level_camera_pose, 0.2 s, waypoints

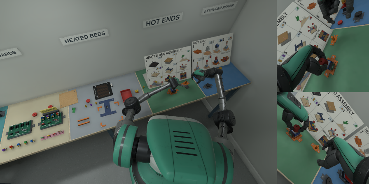R 445 936 733, 1 100 0, -54 0 84, 25, tips 15 19 124, 15 74 125, 6 44 75, -10 40 67, -21 39 60. L 280 991 706, 3 100 3, -37 4 -93, 19, tips 15 -31 123, 24 -63 124, 7 -66 125, -10 -43 56, -22 -41 51. Base. Camera 1061, -2 83 56, 100 3 0
R611734433501600500446500584025t500500500i500500500m500500500r500500500l500500500 L570748427503600503463504407019t500500500i500500500m500500500r500500500l500500500 B500500500

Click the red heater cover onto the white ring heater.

L570748426503600503463504407006t500501500i500499500m500499500l501500501
